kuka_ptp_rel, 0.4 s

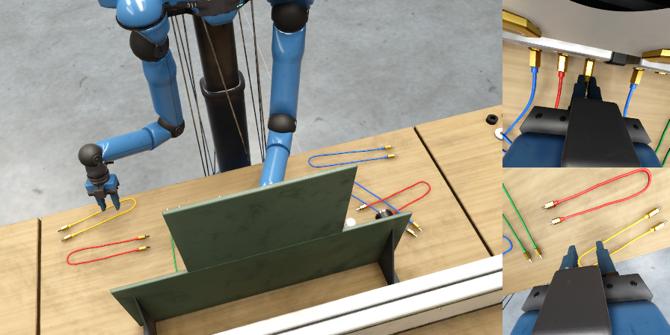R joints 59 -4 122 12 -108 -44, 299 -490 131, 25 -4 -97, -17 -99 0, 37. L joints -25 22 75 -9 -77 25, 605 11 65, 36 0 -93, 0 -100 0, 9. Torso joints 833. Base. Camera 1206 -140 1473, -57 10 -82, 24 97 -6

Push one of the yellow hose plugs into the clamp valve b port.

R: PTP_REL {A1 -0.36, A2 0.20, A3 -0.32, A4 -0.17, A5 0.10, A6 0.27}
L: PTP_REL {A1 0.29, A2 1.17, A3 -2.01, A4 0.20, A5 0.92, A6 -0.31}
L: GRIP(26.8)
SET_base({forward -0.7, left 0.0, turn_left 0.00})
